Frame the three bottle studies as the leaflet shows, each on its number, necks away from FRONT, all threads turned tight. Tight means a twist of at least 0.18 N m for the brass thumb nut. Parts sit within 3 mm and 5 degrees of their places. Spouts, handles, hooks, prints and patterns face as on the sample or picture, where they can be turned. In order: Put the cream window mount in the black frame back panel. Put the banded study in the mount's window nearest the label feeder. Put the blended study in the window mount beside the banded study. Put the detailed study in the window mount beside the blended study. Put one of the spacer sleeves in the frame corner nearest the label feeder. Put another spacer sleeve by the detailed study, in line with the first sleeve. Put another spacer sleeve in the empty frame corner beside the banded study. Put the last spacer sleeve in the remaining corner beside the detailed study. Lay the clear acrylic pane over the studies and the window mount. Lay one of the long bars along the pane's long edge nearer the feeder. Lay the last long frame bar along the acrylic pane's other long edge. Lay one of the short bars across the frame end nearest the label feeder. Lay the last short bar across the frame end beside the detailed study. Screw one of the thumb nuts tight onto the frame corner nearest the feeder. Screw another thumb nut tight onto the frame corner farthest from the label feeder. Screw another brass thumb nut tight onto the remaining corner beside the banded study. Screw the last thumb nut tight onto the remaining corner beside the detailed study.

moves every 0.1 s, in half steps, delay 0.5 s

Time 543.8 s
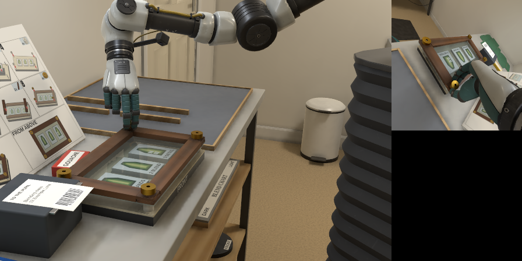C521 R466589504500600500518500402021t515529624i524564625m506564626r490541566l478539559e537538534

R504496498500602500500t503524491i498488496l500500498
R504496498500604500500t503522492m500488495r500500497l500500498
R503496499500606500500t503521492i498489496l500500498
R503496499500612500500i498490496m500489495r500501497l500501498
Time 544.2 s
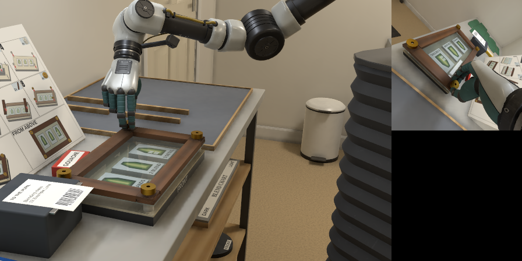C521 R466589504500600500469501405016t515532623i524563625m506563625r490541562l479540556e546547545

R503496499502616501500t502519494i498491497m500490496l500501498
R501496498502620501500t502517494i498491497m500491496r499501498
R501496498503620499500i498492497r499501499l500501499
R503496499501622498500t502516495i498492498
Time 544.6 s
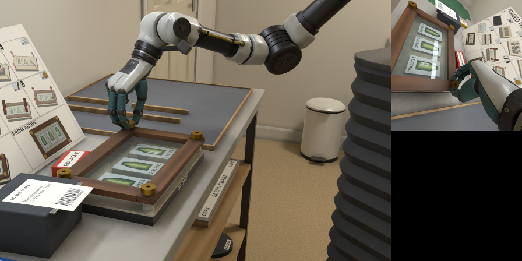C521 R466589504501600500420500440016t515532624i524563625m506563625r491540559l479540553e557557547

R502496501501622498500t502518494r500502499
R502496501503620499500t502521493i498490497m499490496
R503494499503618499500
R503494499503614499500
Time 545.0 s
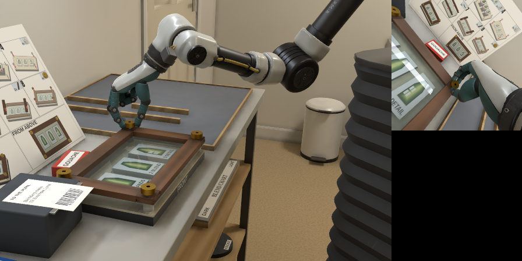C521 R466589504500600499401500515017t515531624i524563625m506563625r490542557l478541551e562563529

R503494502500600500500t502520493i498491497
R503494502500562500500t502517494i498492497m501493497
Rt502512496i498495498m501495498
Rt502514496i498494498m500494498
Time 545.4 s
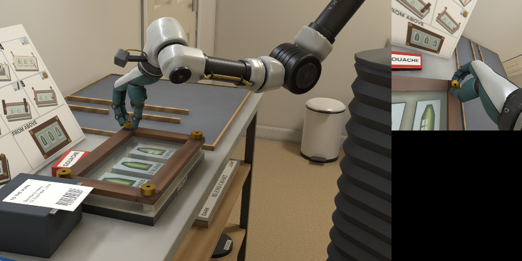C521 R466589504500600499451501587016t515531624i524563625m505562625r490543556l478541551e555555510

Rt502514496i499495499m500495498
Rt501518494i499492498m500493497
Rt500509498i499496499m500497499
R502494501500496500500t500499500i499500500m500501500
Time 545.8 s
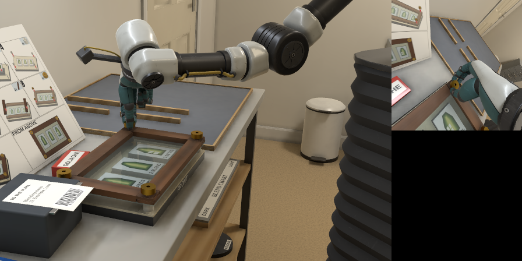C521 R466589504500600500486500599017t515530624i524563625m506562625r490543556l478541551e547544503

R502494501500472500500t500497500i500503500m500503500
R503496499500434500500t500496500i500505500m500505500
R504498500500402500500t500497500
R504498500499386502500i500502500
R503496499499380502500t500498500i500501500m500503500r500499502l500499502
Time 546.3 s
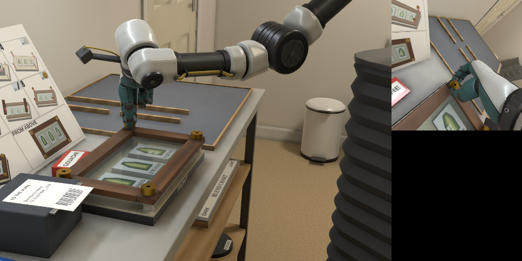C521 R466589504500600500486500599018t516530624i524563625m506562625r490543556l478541551e547544503

R503496499499378502500t499499500i500501500r500498506l500499503
R503496499500378500500t499499500r500499504l501497504
R503498499500378500500i500501500r500497504l501499505
R501496498499378502500i500501500r500498504
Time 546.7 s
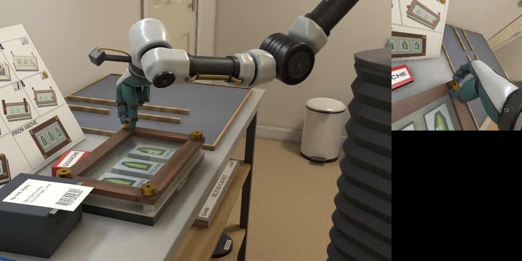C521 R466589504501600500443501582027t516526624i524568625m506567625r490543556l478541551e557557512

R503496499497380501500l500500503
R503496499498384499500
R503496499498392499500r500500502l500500502
R501496498498396499500
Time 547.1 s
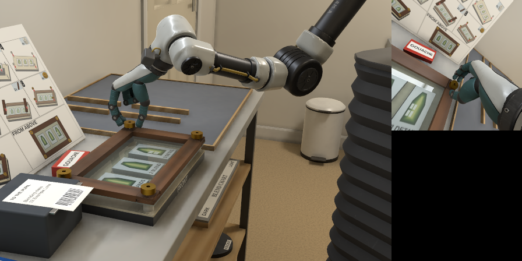C521 R466589504501600501401501514030t515524624i524569625m506570625r490542561l479539555e562562532

R501496498498398499500r500501501
R501496498498398499500r500501501
R501494498498406499500
R501494498498412499500
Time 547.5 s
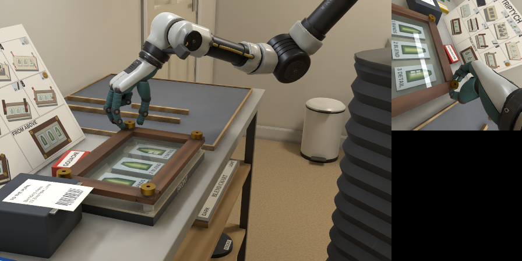C521 R466589504500600502427501432031t515524624i524570625m506570625r490539565l478539559e556556548

R504494498498424499500
R505494499498452499500
hold
hold
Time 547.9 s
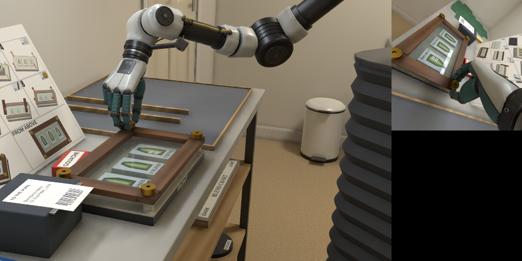C521 R466589504500600501478501402031t515524624i524570625m506570625r490540566l478539560e544546543

R504496500
Rt500501500
Rt500505500i500496500m500496500
hold
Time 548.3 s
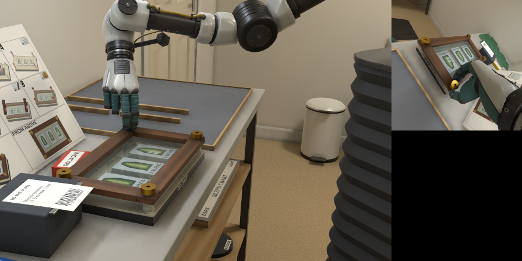C521 R466589504500600500521500402031t515524624i524570625m506570625r490540566l478539560e536537533

R503496499502502501500t500504500i500496500m500496500
R504496500502504501500t500504500i500496500m500496500
R504496500500508500500t500501500i500501500m501500500
R504496500499512502500t501513496i499495499m500495498r500500499l500500499
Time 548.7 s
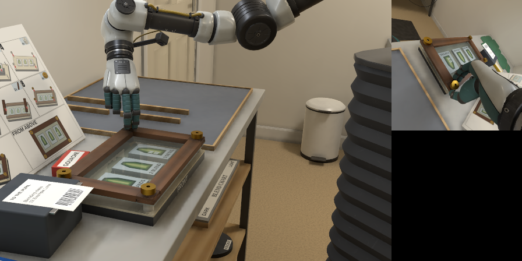C521 R466589504500600500521500402028t515525624i524569625m506569625r490540566l478539560e536537533

R502498501500534500500t503529488i498488495m500487494r500500497l501500497
R503498499500560500500t505538481i498481493m499481491
R503496499500582500500t505536482i498483493r500500497
R505494499499596502500i497482494m499482492r500500497l501500497
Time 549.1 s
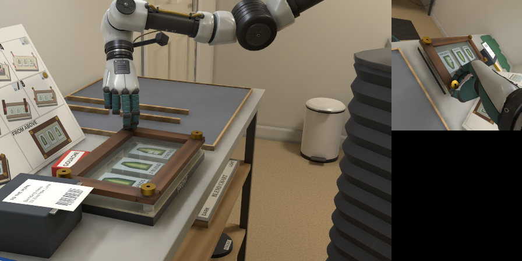C521 R466589504500600501518500402021t515529625i524564625m506565625r490540566l478539560e537538534

R504496498499602502500t505533484i496483494m499483492
R504496498500604500500t504530486i496484494m499484493r500500497
R502496497500604500500t504525490i497487496m500488495r500500497l500500498
R502496497500610500500t503522492i498489497m501489496l500500498
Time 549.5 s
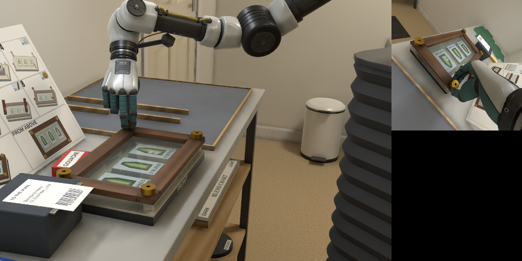C521 R466589504500600501484501401015t515533623i525563624m506563624r490540563l479539557e544546543

R501496498500614500500t502519493m501491496r500501497l500500498
R501496498500618500500t502517494i499491497m500492497l500501498
R501496498503620499500t502515495i499492497m500493497
R501496498503620499500r499501499
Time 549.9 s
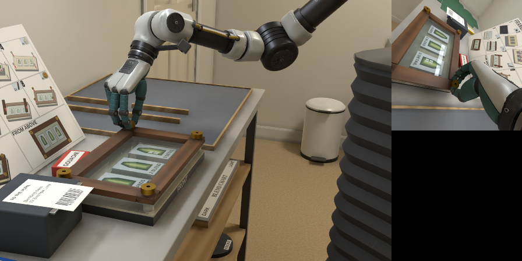C521 R466589504500600500430501428015t515533623i523563625m505563624r491540560l479539555e557556548

R500496500501622498500t502516495m500492497l500501499
R502496501501622498500t502520493i498490497m499491496r499502499
R502496501501622498500t503524491i497489497m499489496
R502496501504616498500t503525491l500501500
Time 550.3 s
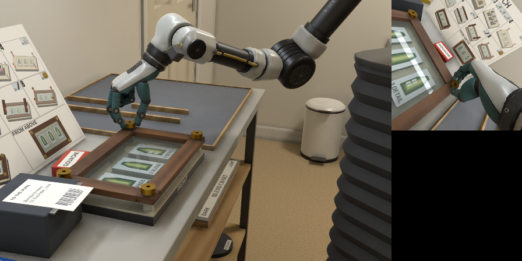C521 R466589504500600499400500497017t515532624i524563625m506563625r491541557l479540552e563563531

R502494501504608498500t503526490i498488496
R503494502503578499500t503525491i498489496
R505494503500540500500t503523492i498490497m500491496
Rt504521493i498491497
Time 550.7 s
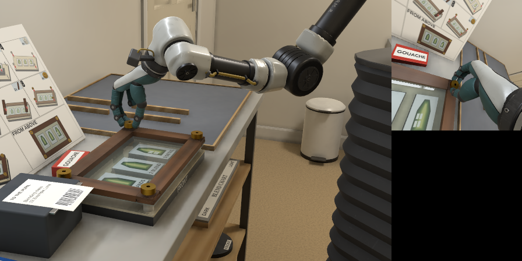C521 R466589504500600499437501578016t515531624i524563625m506562624r490543556l478541551e557557512

Rt504519494i499492498m501492497
Rt503517495i499493498m501494498
R503496502501498498500t501512497i499495499m500496499
R502496501501496498500t500503499i499499499m499499499
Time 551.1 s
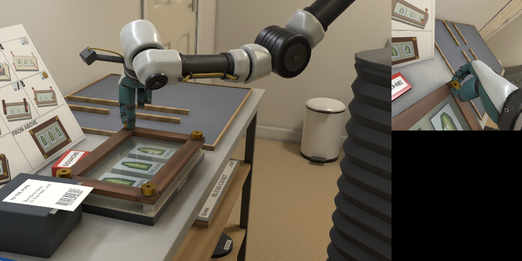C521 R466589504499600500485500599016t514531624i523562625m505562625r490543556l478542551e547545503

R502496501499484497500t499499500i500502500m499501500
R504496500498450499500t500497500i500504500m500504500
R504496500500416500500t500494500i500506500m500506500r500500501l500500501
R506498501500390500500m501506500r500498504l501498503
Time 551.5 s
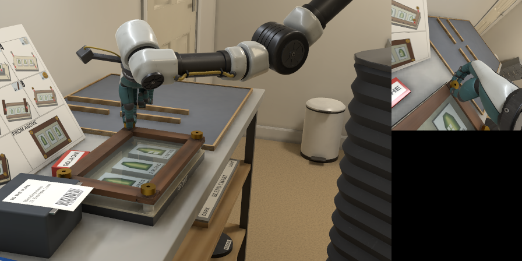C521 R466589504499600500486500599017t516530624i524563625m506562625r490543556l478542551e547545503

R502496501500382500500r500499503l501497504
R503496499500378500500r500498506l500499503
R501496498499378502500l500500502
R503498499499378502500r500500504l500500502
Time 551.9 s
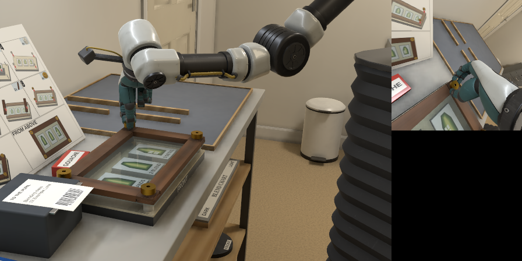C521 R466589504500600500458500591025t516526625i524567625m505566625r490543556l478542551e553552507

R503496499499378502500r500500502
R503496499498380499500t500501500r500500502l500500502
R501496498498382499500r500500502
R501496498498390499500r500500502l501500502
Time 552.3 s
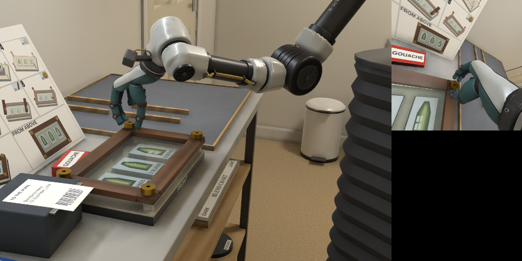C521 R466589504501600500409501541032t515523624i524570625m506570625r490541561l478540555e562562524

R501494498498394499500
R503494499498398499500
R501496498498396499500l500499501
R501496498498400499500
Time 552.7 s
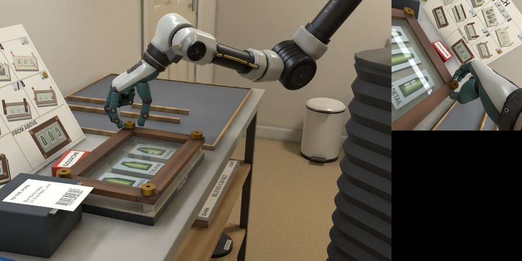C521 R466589504500600501408501462032t515523624i524570625m506570625r490540565l478540557e559559544

R501494498498410499500
R503494499498418499500
R505494499498440499500
hold
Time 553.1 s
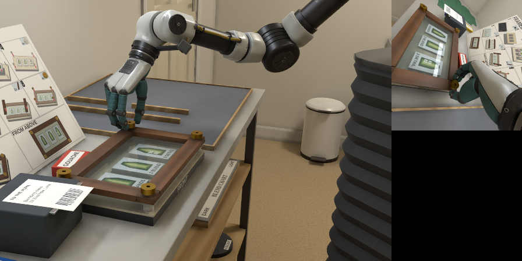C521 R466589504500600502464501407031t515524624i524570625m506570625r490540566l479539559e549549547

R506496501502492501500
hold
hold
R503496499500502500500t500505500i500496500m500495500
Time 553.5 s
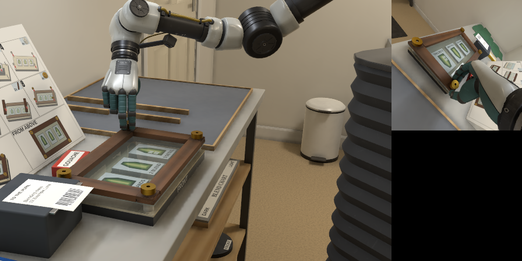C521 R465589504500600500514500401031t515524624i524570625m506570625r490540566l478539559e537538534

hold
R504496498500504500500t499505500m500495500
R503496499500504500500t499504500i500496500m500496500
R504498500500508500500t500499500
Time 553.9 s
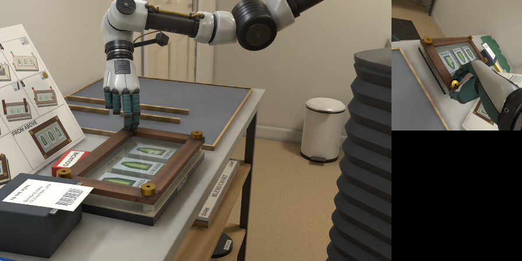C521 R466589504500600500521500402031t515524624i524570625m506570625r490540566l478539559e536537534

R503496499500518500500t501507498m500497499
R502498501502546501500t502523492i499492497m500489495r500500497l501501498
R503498502502572501500t504536484i498486495m499484492
R504496500499590502500t503530487i498487495m499486493r500500497l501501497
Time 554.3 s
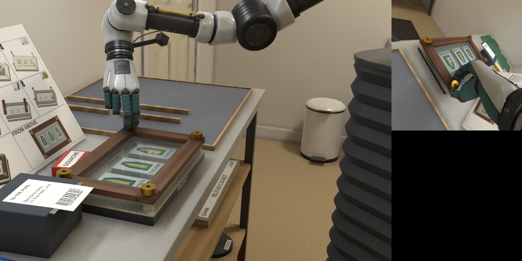C521 R466589504500600500519500402022t515528625i524566625m506565625r490540566l478539559e537538534

R505496499499598502500t504530487i497486495r500500497
R504494498500602500500t504526489i497487495r500500497l501500498
R502496497500604500500t503523491i497488496m500488495r500500497l500500498
R502496497500606500500i498488496r500500497l500500498
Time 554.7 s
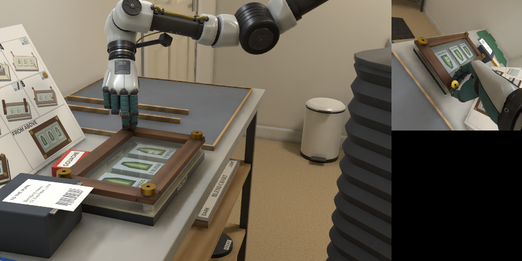C521 R465590504500600501499501400017t515531624i524564625m506563625r490540565l479539558e543544541

R501496498499612502500t502519493i499491497m500491496l500500498
R501496498500616500500r500501497l500501498
R501496498500618500500l500501498
R501496498503622499500i498491497r500501498l500501498
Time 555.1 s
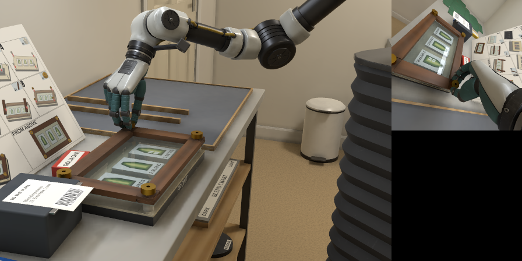C521 R466589504500600501438501421016t515533624i524564625m505563624r490540561l479540555e555555548

R500496500503622499500
R500496500503620499500
R502494501501620498500t502522492i498490497m500491496r500501499l500501499
R502494501501620498500t502523491m500490496
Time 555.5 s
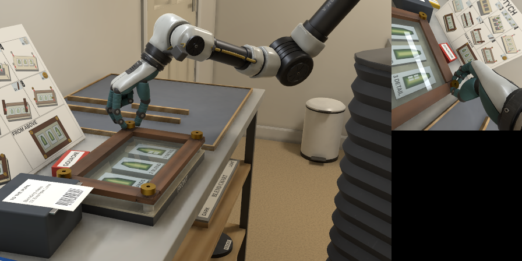C521 R466590504500600499401500485016t515532624i524564625m505563624r490541558l478541553e562562535

R502494501501614498500t502524491i498489496r499501499
R503494502503600499500r499501499
R503494502503562499500
R505494503501526498500
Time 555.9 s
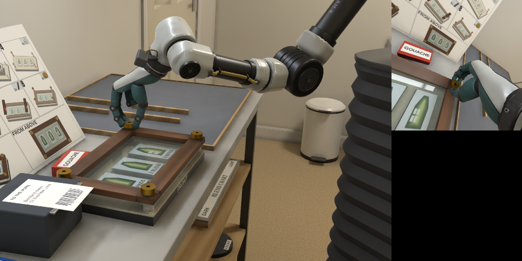C521 R466590504500600499428501569016t515532624i524563625m505562624r490541557l478541551e558559514

hold
Rt504522492i498491497
R504496500500500500500
hold
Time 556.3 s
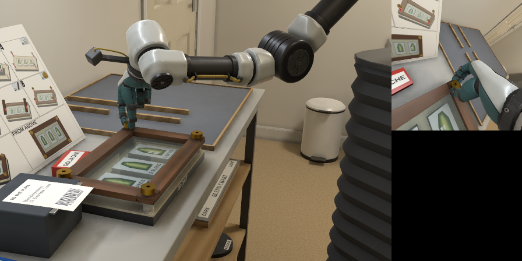C521 R466590504499600499481500598016t514532624i524563624m505563624r490542556l478542550e548545503

hold
hold
hold
R503494502501498498500t501513496i499494498m500495498
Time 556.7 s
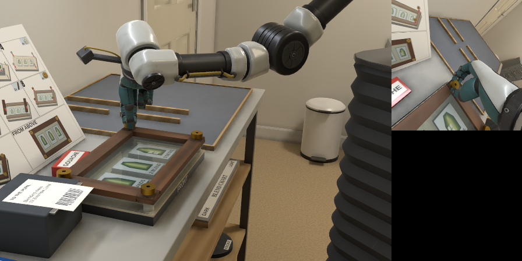C521 R466590504499600499486500599016t515531624i524563624m505562624r490543555l478542550e547545503

R503494502501490498500t500501500i500499500m500499500
R503494502501458498500t500498500i500502500m500502500
R503496502501422498500t500497500i500504500m500504500
R503496502500394500500t500496500i500505500m500505500
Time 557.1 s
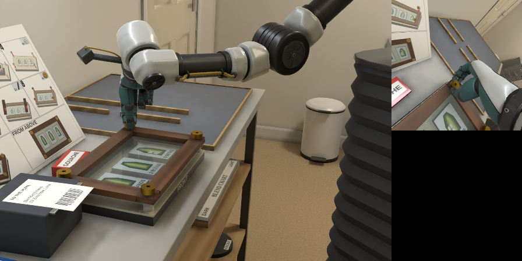C521 R466590504499600499486500599016t515532624i524563624m505562624r490543555l478542550e547545503

R503496502500384500500i500502500
R503496499499378502500t499499499
R501496498499378502500t500498500r500499502l501498502
R501496498500378500500i500501500m501501500r500499504l500499503
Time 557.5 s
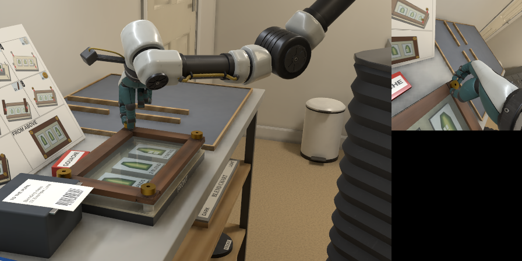C521 R466589504500600500461500592022t516528624i524565624m505565625r490543555l478542550e552551507

R503496499500378500500i500502501r500498507l501498506
R504496498498380499500m501502501r500500505l500500504
R504496498497382501500r500500503l500499502
R502496497497386501500m500501500r500500502l500500502
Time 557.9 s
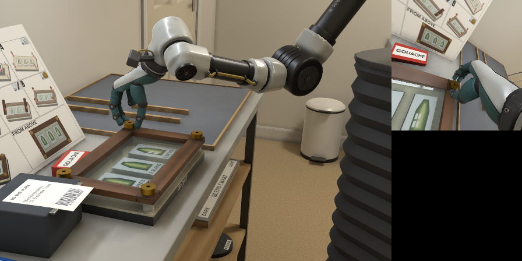C521 R466589504500600500407500536027t515526624i524568625m505568625r490542556l478542551e562562523

R501496498498394499500r500500502
R501496498497398498500r500500502
R503496499497398498500r500500502l501500501
R503496499498400499500
